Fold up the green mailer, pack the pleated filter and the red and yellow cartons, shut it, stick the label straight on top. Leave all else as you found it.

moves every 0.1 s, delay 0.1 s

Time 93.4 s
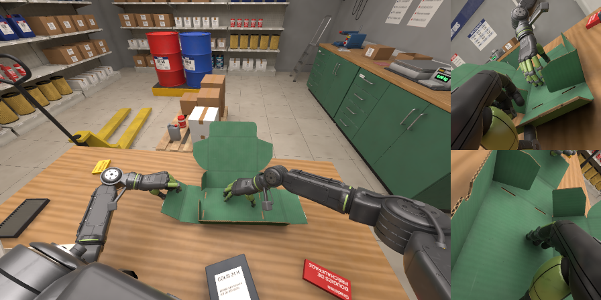C543 R520649334497600502403496525096t515489622i521605624m504605625r487607621l472604602e595578280 L455637335552585507415552489017t517475607i517430608m506457574r491460565l479461559e416621261 E519542

Rm501492502 L485496501500501501500
L478509501499501504500
L475524501498500507500t500500499
Rm500492502 L483530501499500506500
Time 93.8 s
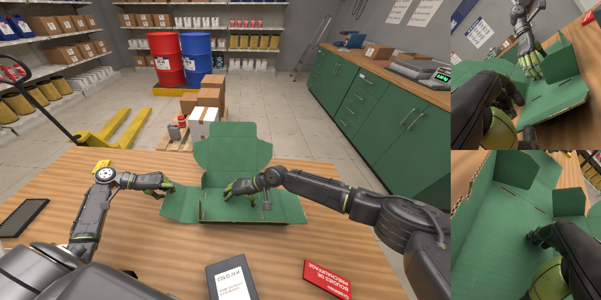C543 R520649334497600502403496525096t515489622i521605624m504606625r487607621l472604602e595578280 L447639336549587506414549489017t517475606i517430608m506457574r491460565l479461559e413619262 E519542

Rt500503501 L494530500t500501500
L505522500
L511513500
Rm500493503 L516505499
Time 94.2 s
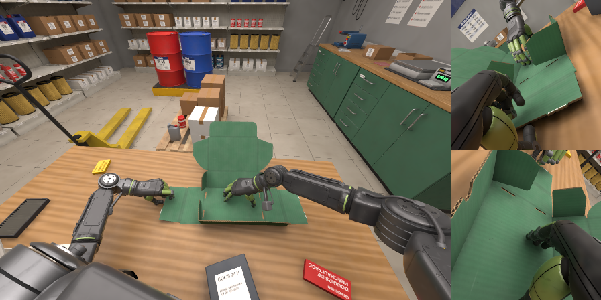C543 R520649334497600503403496525096t515489622i521605624m504605625r487607621l472604602e595578280 L445650336545589505412546489017t517476606i517430608m506457574r491460565l479461559e413619262 E519542

L520501499499500499500
Rm501494503 L520492499500500497500
Rm501494502 L515485500500500496500t502495500i501505500
Rt501503500m501495502 L507488500t501498500
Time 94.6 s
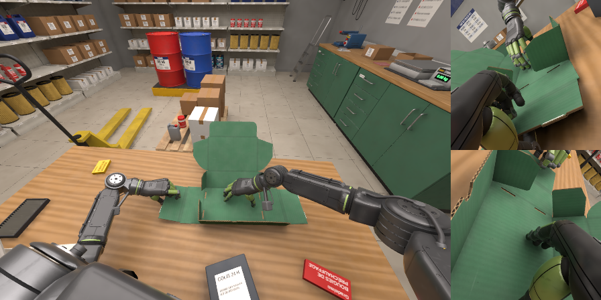C543 R519649334497600503403496525096t515489622i521605624m504605626r487607621l472604602e595578280 L452648335546589506412546490018t517477606i517431608m506457574r491460565l479461559e416621261 E519542

L501495500t500501500i501505500
L499499500t499502500i500505500
L498500500i500505500
L498500500i501505500
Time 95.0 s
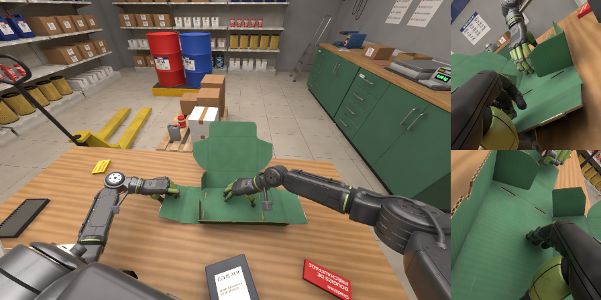C543 R520649334497600503403496525096t515490622i521605624m504606626r487607621l472604602e595578280 L452646335548588505413548489014t517476607i518437608m506457574r491460565l479461559e416621261 E519542

L498500500i501505500
L499500500i500505500
Rm500495502 L498500500i500505500
L498500500i500505500
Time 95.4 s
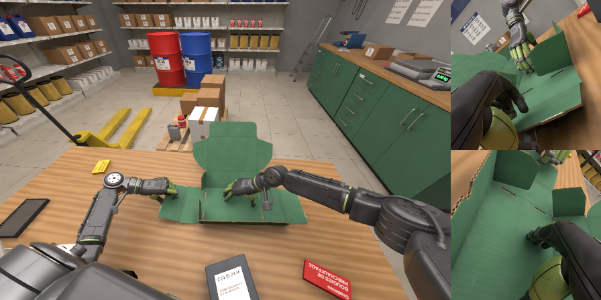C543 R520649334497600503403496525096t515490622i521605624m504606625r487607621l472604602e595578280 L451646335548588505413548489011t516477607i518443608m506457574r491460565l479461559e415621261 E519542

L498500500
L498500500t501493498i501505497m500500499
L498500500t502485495i503511492m500500497r500499498l500499498
L498501500t503479491i504516487m500500497r500500497l501500497
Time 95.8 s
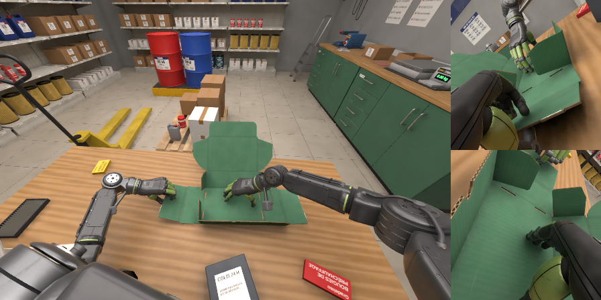C543 R520649334497600502403496525096t515490622i521605624m504606625r487607621l472604602e595578280 L450646335548588505413548489005t517473606i519449607m506457573r491460565l479461559e415621261 E519542

Lt502481491i503515489m500500497l501499497
L499500500t502481490i504517489m500500497r500500497l501499498
Rm499495502 Lt502482489m500500497r500500497l500500498
Rm499495502 Lt502482488m500500497l500500498
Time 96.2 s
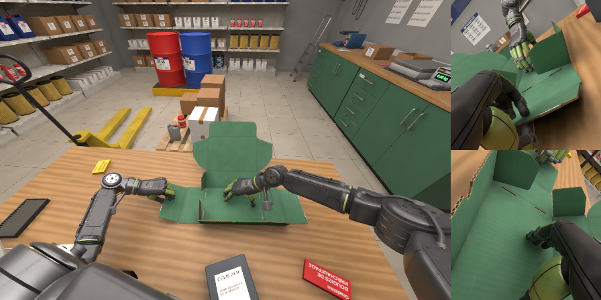C543 R520649334497600502403496525096t515490622i521605624m504606625r487607621l472604602e595578280 L449647335548588505413548490000t517467607i520450605m506457569r491460562l479460556e415620261 E519542

Rm499495501 L500500500i504518488m500500497r499500497l500500498
hold
L503493500m500500497r500499497l500499498
L508478500500500502500
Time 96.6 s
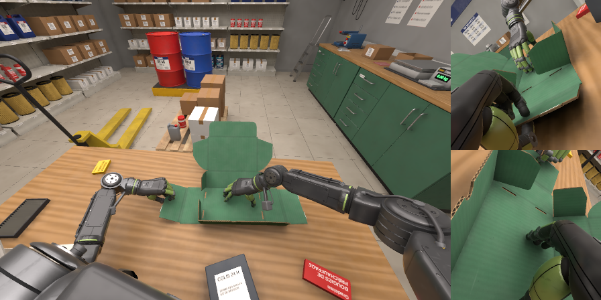C543 R520649334497600502403497525096t515490622i521605624m504606625r487607621l472604602e595578280 L449646335548587505413548490000t517467608i520450606m507457566r490460559l479460553e415620261 E519542

Rt501502501 L514467500500500505500
L521466500499499509500m500499499r499499499l500499499
L526469500498499512500e498497511
Rt502503501m500496503 L529472500498500514500
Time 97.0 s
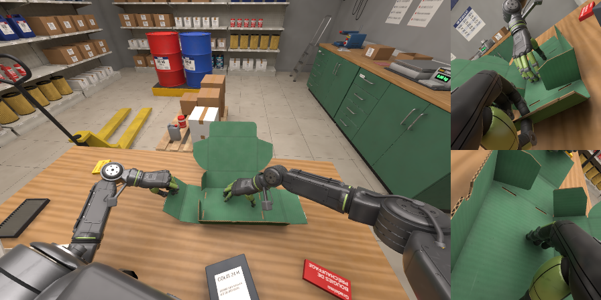C543 R519649334497600502403497525096t515489622i521605624m504606624r487607621l472604602e595578280 L456634335540592505409540489000t517465606i520450607m507456563r490459557l478459552e413619262 E519542

L530476499498500516500i504518485m500499499r500498499l500500499
L531480499498500516500
L534484499498500516500
Rm500497503 L537487499498500516500
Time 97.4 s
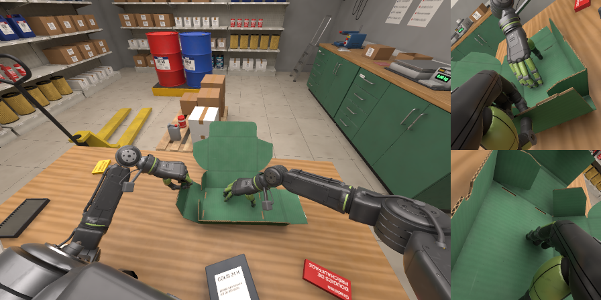C543 R520649334497600502403497525096t515490622i521605624m504606625r487607621l472604602e595578280 L468624334517598502402517489000t517464606i520451608m507455562r490457556l478458551e412616271 E519542

L540491499498500516500e519494537
L541495498498500516500e525494538
Rm500497502 L534499498498499513500e519492531
L518501499
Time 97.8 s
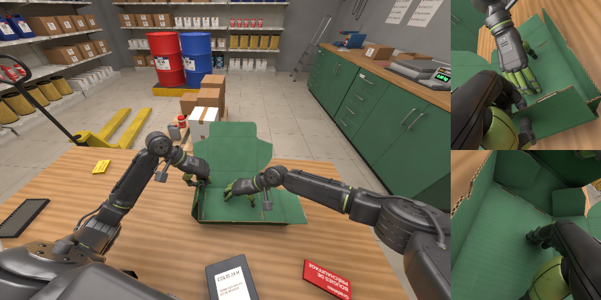C543 R520649334497600503403496525096t516490622i521605624m504606626r487607621l472604602e595578280 L481621334496600500401496489000t517464605i520450608m507455562r490457556l478458551e419613287 E519542

hold
R502514495 Lt503486491
Rm499497501 L500502499
L501502499
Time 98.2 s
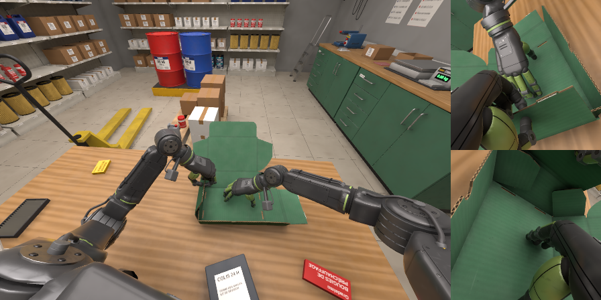C543 R520649334497600503403496525096t516490622i521605624m504606626r487607621l472604602e595578280 L485621334490599499401490488000t517464605i520450608m507455562r490457556l478458551e421611292 E519542

Rt502502500
hold
R503511495 L495502499500500496500
R503507495 L486503499501500490500
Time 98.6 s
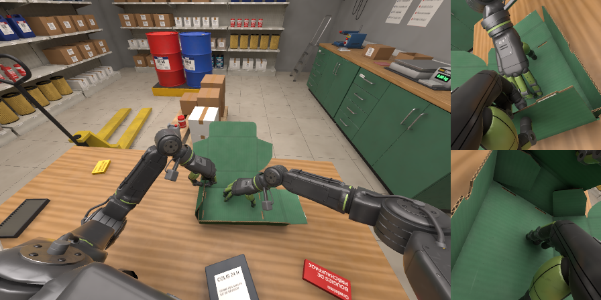C543 R519649334497600502403497525096t516490622i521605624m504606625r487607621l472604602e594578280 L485621334490599499401490488000t517464605i520450608m507455562r490457556l478458551e421611292 E519542

R503505496 L478503499501500485500
R502505496 L475504500501500483500i505519483
Rt501500501 L475506500502500483500
Rt499497501 L474508500502500484500
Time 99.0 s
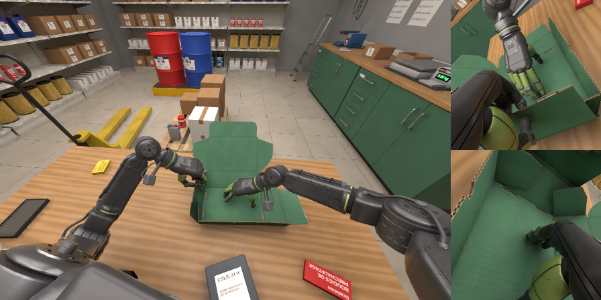C543 R520649333498600502403497525096t517492622i521605624m503608625r487607621l472604602e595577279 L478621334508600500401508488000t517464605i520450608m507455562r490457556l478458551e414613281 E519542

R502494497t498496501 L473511500502499484500
R501472498m502495502 L472514500502499484500
R502452500m501499500e509469504 L470516500502499483500
R506446500500501499500m500502499e511467502 L469514500502499483500
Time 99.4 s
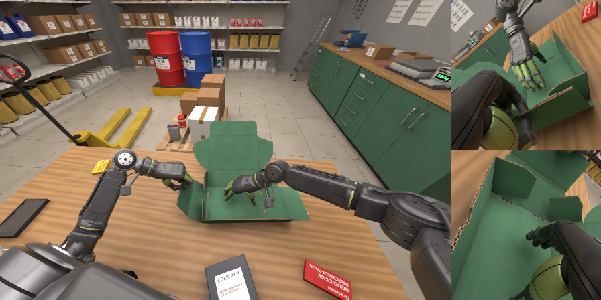C543 R520644333499600501403499525096t516488623i521605624m504604627r487607621l472604602e596574279 L468624334531595503406532489000t517464606i519451608m507455562r490457556l478458551e410616267 E519542

R517453498500502501500m500503498e519472494 L476511499502500488500t501492497i502510493
R533464498500504503500 L489505499t500500499i500501500
R545476498500505504500 Lt500502500i500498501
R550482499501506505500 Lt500504500i499496501
